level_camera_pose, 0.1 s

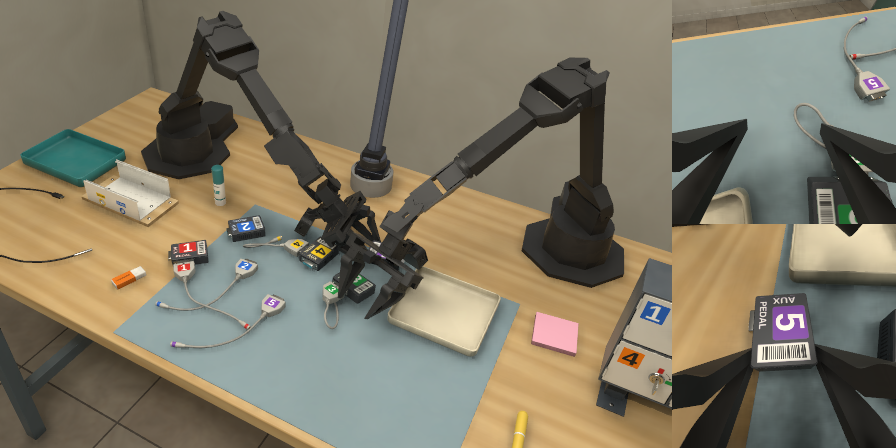R 107 813 934, 63 74 -23, -34 0 -94, 49. L 68 774 748, -48 75 -46, -68 2 74, 66. Camera 828, 3 62 78, 100 -4 0
R527703484563574477466500406049 L517694437452575454432502574066

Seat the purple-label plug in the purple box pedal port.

R527703484563574477465501406039 L517694437452575455430498572066
